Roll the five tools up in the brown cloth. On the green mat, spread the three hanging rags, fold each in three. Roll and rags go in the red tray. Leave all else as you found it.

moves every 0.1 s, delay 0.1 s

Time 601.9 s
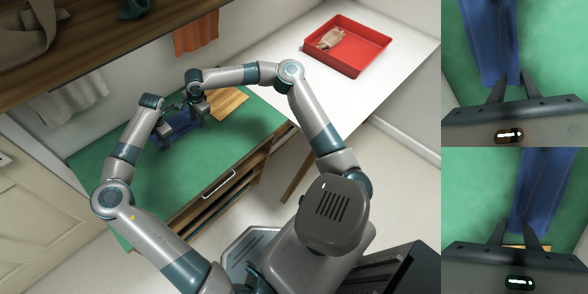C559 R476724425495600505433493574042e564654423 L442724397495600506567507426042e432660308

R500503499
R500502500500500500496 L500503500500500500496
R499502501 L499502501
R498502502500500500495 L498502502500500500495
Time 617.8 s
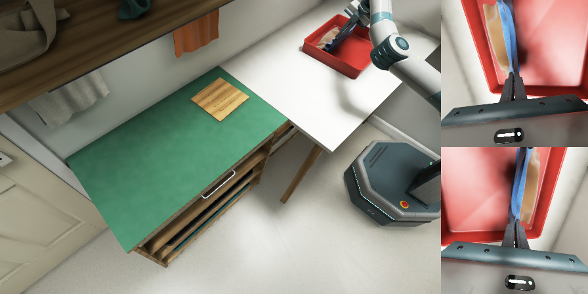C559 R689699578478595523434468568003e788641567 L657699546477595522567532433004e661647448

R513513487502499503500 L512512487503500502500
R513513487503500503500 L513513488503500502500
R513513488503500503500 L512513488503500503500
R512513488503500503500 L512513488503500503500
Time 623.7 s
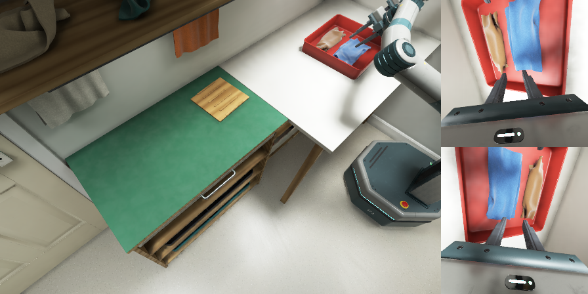C559 R702693564463585538440447560045e805633571 L670693533463585538559553439044e656640433

R486473512515500515500 L486474514516500515500
R486474513515500515505 L486474514516501515500
R486477513516500515500 L485476514516501515500
R486480513516500516500e499501500 L485480514516501515500
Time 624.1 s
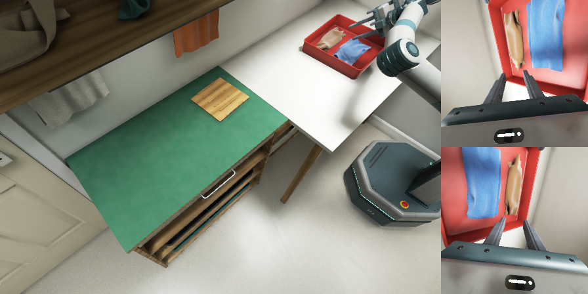C559 R697684569450569552452427549050e808631570 L665684538450569552548573450049e656638430

R487484512516500516500 L486484512516500515500
R488487510516500516500 L488488511516500515500
R489490509516500515500 L489490510516500515500e496511503
R489492509516500515500 L490492510516500516500
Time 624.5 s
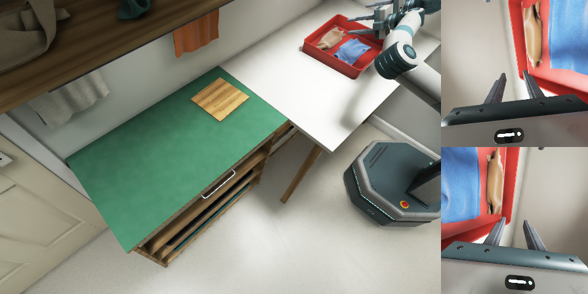C559 R693679573439547563467412534050e807632570 L660679542439548563533588465049e655640429

R489492509516500515500 L490493510516500516500
R489494509516500515500 L490494509516500515500
R490494509516500516500 L490495509516500515500
R490495509516500516500 L490495509516500515500
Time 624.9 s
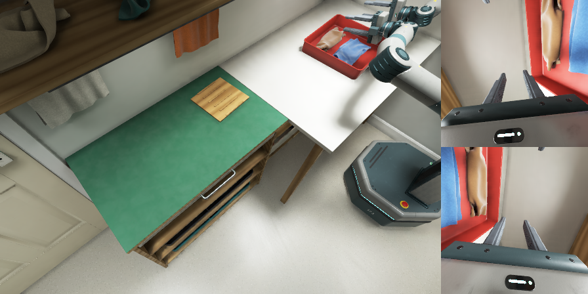C559 R689677577433523570484403517050e804637572 L656677546433524570517597483049e653645431

R490495508516500516500e483524504 L490495509516500515500
R490494508515500515500 L491495508515501515500
R492495506513500513500 L492495506513500513500e498520509
R494496504510500510500 L495496505511500510500e499517509
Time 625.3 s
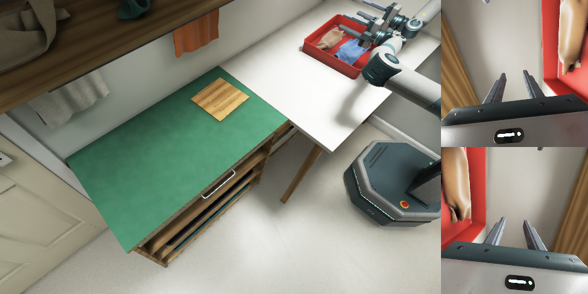C559 R685675580431498572502400499050e799645574 L652676549431499572499600501049e651654434

R497497502507500506500 L498496503507500507500e500511507
L500498501e500506504
hold
hold
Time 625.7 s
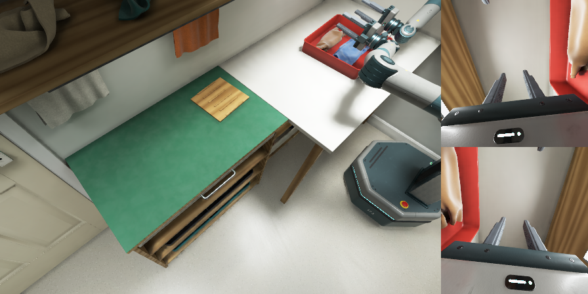C559 R684675581431488572509401491050e796649574 L651675550431488572491599509049e651658436

hold
R501499500
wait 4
B500502500
B500506500
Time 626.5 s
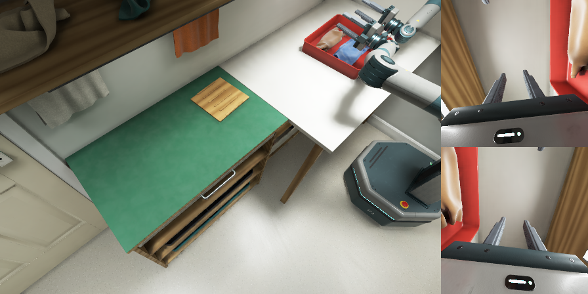C559 R684675581431488572509401491050e796650574 L651675550431488572491599509049e651658436

R501498499 B500513500
B500521500
B500528500
B501534500
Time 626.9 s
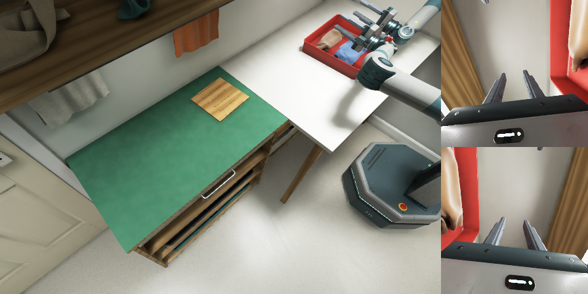C559 R679675577431488572509401491050e792649571 L647675546431488572491599508049e647657432

B501540501
B500546501
B500552500
B501556500
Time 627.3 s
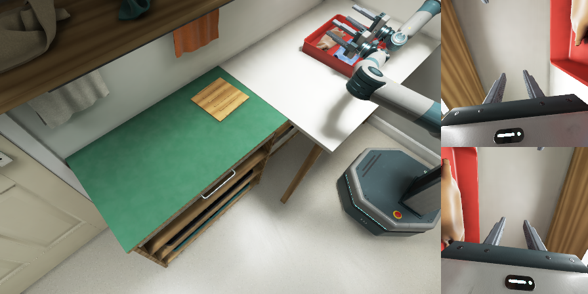C559 R665675564431488571509401491050e779649559 L633675533431488571491599508049e635658420

B501560501
B501564501
B501567500
B501569501
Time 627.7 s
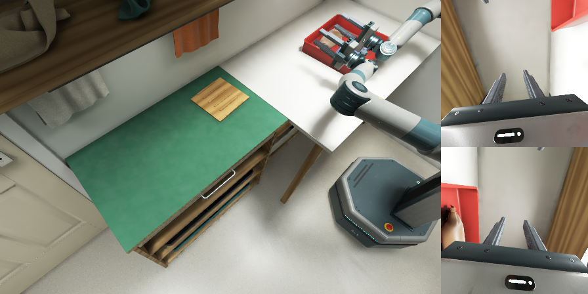C559 R645675545431488571509401491050e760649541 L613675514431488571491599508049e615658401

B500570501
B500571501
B501571501
B501570500
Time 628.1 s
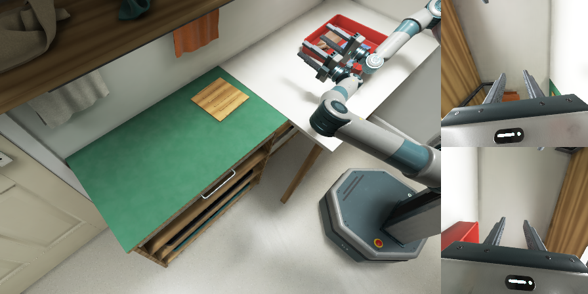C559 R622675522431488571509401491050e737649519 L590675491431488571491599509049e593658380

B501569500
B501567501
R501499499 B501564501
B500560501
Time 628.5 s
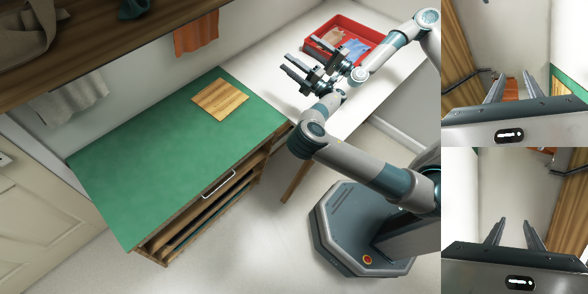C559 R600675501431488571509401491050e715649498 L568675470431488571491599509049e571658358

B500556500
B501551500
B501546500
B500541501
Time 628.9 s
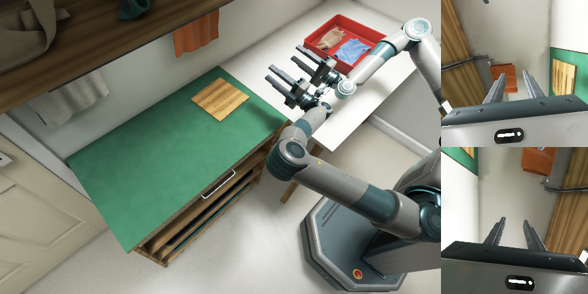C559 R582675484431487571509401491050e697649481 L550675453431488571491599509049e553657341

B500535501
B500528500
B500521500
B500514500
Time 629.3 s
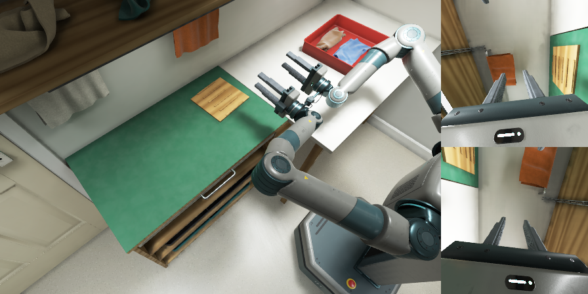C559 R572675474431488571508401491050e685649470 L540675443431488571491599509049e542657329

B501507500
B501505500
B503509499
B507519498
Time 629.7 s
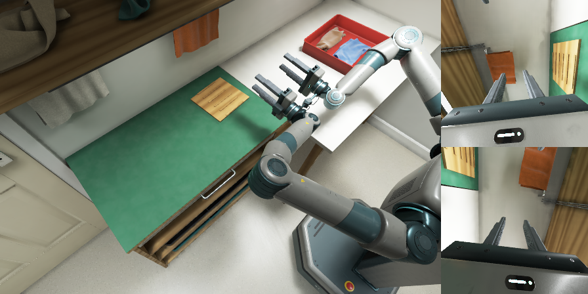C559 R569675472431488571509401491050e682649467 L537675441431488571491599508049e538657326

B511529498
B514538498
B516546497
B519552496
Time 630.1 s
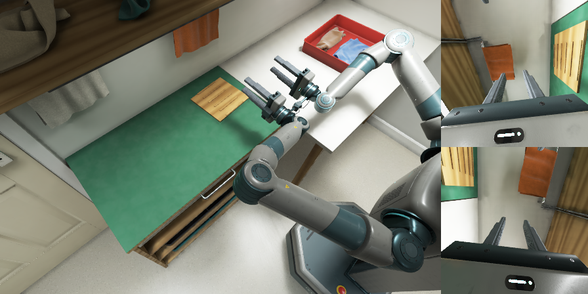C559 R557675467431488571509401491050e671650462 L524675436431488571491599508049e527658322

B521556496
B522560496
B522562496
B523563496
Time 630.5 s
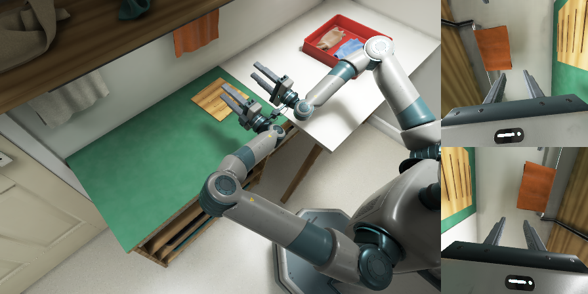C559 R534675457432488572508401491050e649650451 L501675427432488572491599509049e503658313

B523562496
B521559496
B520555497
B518550497
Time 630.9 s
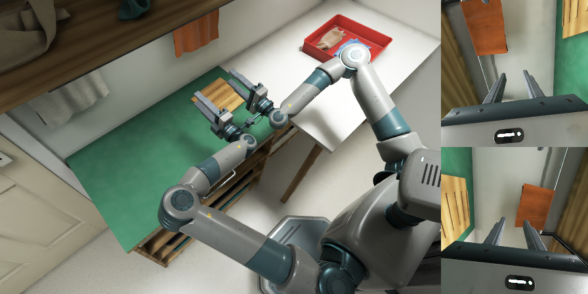C559 R509675447433488573508401491050e625649439 L476675417433488573492599509049e477657304

B515543497
B512534498
L503498500500500500500 B510526498
B506517499
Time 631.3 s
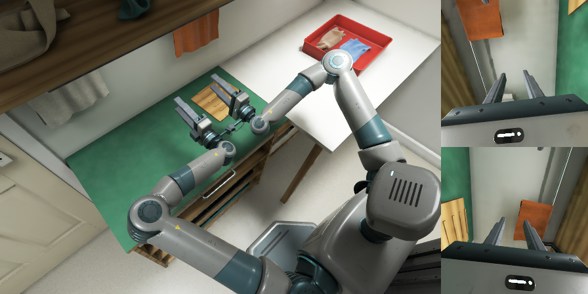C559 R493675440433488574508401491050e607649431 L460675410433488574492599509049e458657297

hold
hold
hold
hold
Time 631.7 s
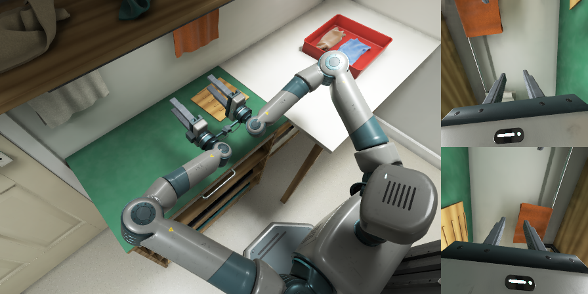C559 R491675440434487574508401491050e603649430 L458675410434488574492599509049e454657295

hold
hold
hold
hold
R505498505501500501500 L505498505501500501500
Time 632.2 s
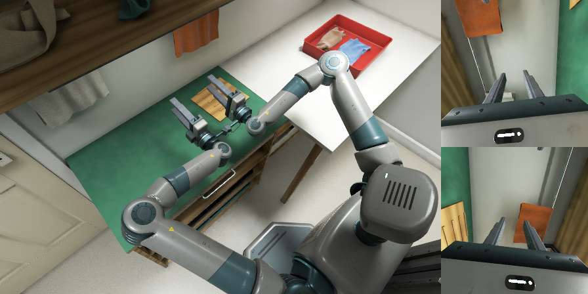C559 R491675440434488574508401491050e603650430 L458675410433488574492599509049e454658295

R510498513503500502500 L509498512503500502500
R517498523504500504500 L516498522504500504500
R522498531506500505500e527511511 L521497530506500505500e517510537
R525497535506500506500e530512512 L525496534507500506500e522511542
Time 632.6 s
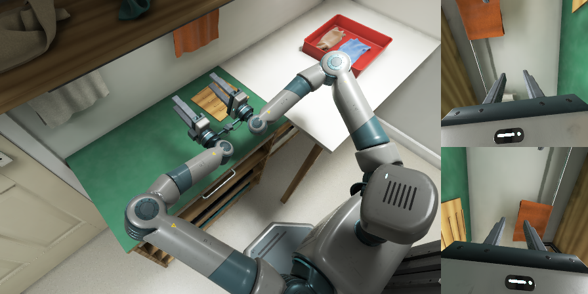C559 R494674443434484573510401488050e607651431 L460675413434485573490599511049e456659300

R526497536507500506500e531513511 L526496535507500507500e523511542
R526496537507500507500e531514511 L525496534507500507500e525513541
R526497537507500507500e529515509 L524497534507500507500e525514539
R523496537507500507500e527515508 L523496535507500506500e527515538
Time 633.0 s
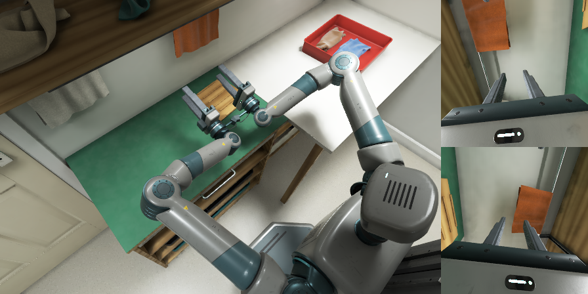C559 R502674456435474572517403481050e617655435 L468674426435474572482597519049e463662314

R520495537508500507500e525522508 L520495536508500507500e527516536
R512494534508499507500e517528508 L513494534508500507500e526515531
R504494532509500507500e506528506 L505494532508500508500
R496492528509500507500e494522503 L498493529508500507500
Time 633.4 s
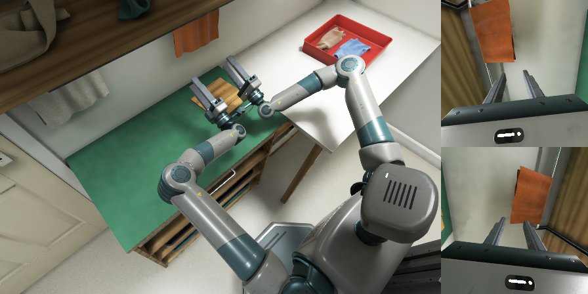C559 R509673469438463569526407473050e626662438 L475672438438462568475593528049e473667326

R491492525509500507500e485518501 L493493527508500507500
R488491524508500507500e481517500 L490492527508501507500
R488492524508500507500e479516499 L489492526508501507500
R490493520506500506500e479512498 L491493522506501506500
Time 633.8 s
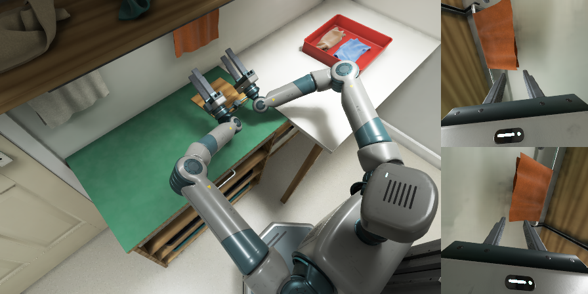C559 R507670479442451564533413463050e623668439 L473670449441451564467587536049e480672334

R492495515505500505500 L493494516505500505500
R496495508 L496496508
hold
hold
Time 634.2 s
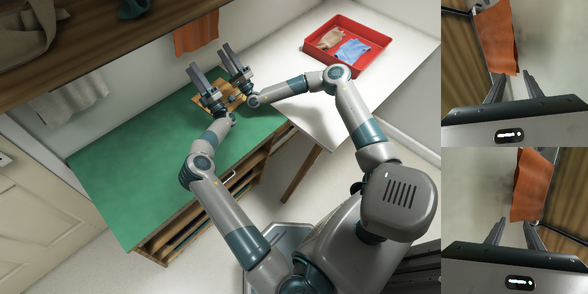C559 R504669486445443561539418458050e618671438 L471669456445443561461582542049e485676338

L500498499
hold
hold
hold
